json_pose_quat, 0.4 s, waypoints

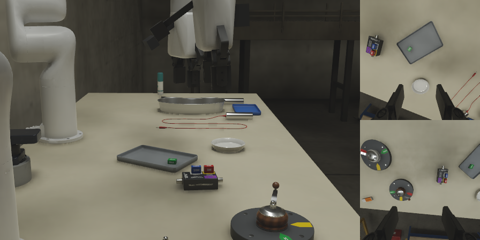R 416 -183 244, 6 0 -100, 0 100 0, 78. L 400 129 202, 0 0 -100, -38 92 1, 59. Camera 280 -922 349, 10 97 -23, 100 -10 0
{"right": {"position": [0.416, -0.183, 0.244], "rotation": [0.028, 0.000, 1.000, -0.002], "gripper": 0.078}, "left": {"position": [0.400, 0.129, 0.202], "rotation": [0.002, 0.195, -0.981, -0.003], "gripper": 0.059}}

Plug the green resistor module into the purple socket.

{"right": {"position": [0.408, -0.174, 0.179], "rotation": [0.073, 0.002, 0.997, -0.002], "gripper": 0.070}, "left": {"position": [0.368, 0.076, 0.129], "rotation": [0.001, 0.425, -0.905, 0.000], "gripper": 0.031}}
